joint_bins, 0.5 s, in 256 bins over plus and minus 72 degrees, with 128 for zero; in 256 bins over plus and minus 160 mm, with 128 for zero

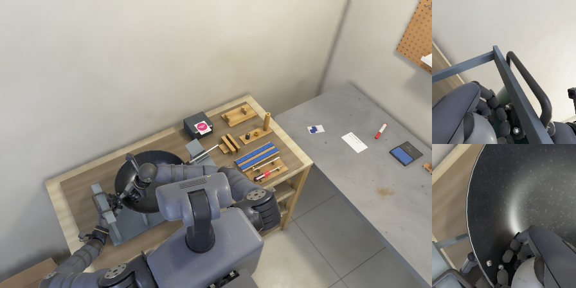R joints 51 13 -65 90 48 -75 141, 530 107 165, 2 85 -52, 37 -50 -79, 5, tips 17 31 106, 18 59 108, 7 44 65, -10 41 57, -22 41 52. L joints 44 39 -95 68 53 61 112, 533 109 165, -1 -93 37, -100 1 0, 0, tips 18 -37 107, 19 -55 108, 7 -44 68, -10 -41 60, -22 -41 55. Torso joints 774. Base. Camera -295 184 1478, 52 -34 -78, -52 -85 2

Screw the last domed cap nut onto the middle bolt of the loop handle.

127 129 127 129 125 131 127 11 129 128 128 128 128 128 128 128 131 128 128 132 128 127 132 128 128 128 128 128 128 128 0 128 128 128 128 128 128 128 128 128 128 128 128 128 128 128 128 128 128 128
